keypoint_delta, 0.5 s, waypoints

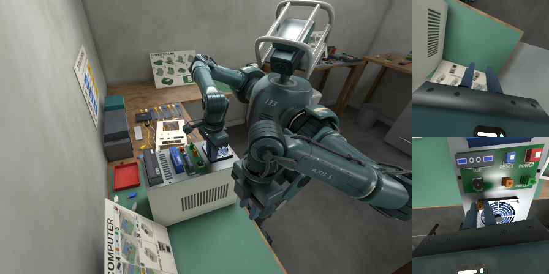R 31 486 530, 0 100 0, -50 0 87, 15. L 113 433 285, 0 100 0, 49 0 -87, 27. Base. Camera 759, 1 60 80, 100 -2 0

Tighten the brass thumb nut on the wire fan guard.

R497501499466500507535500495 L500500500 B500500500
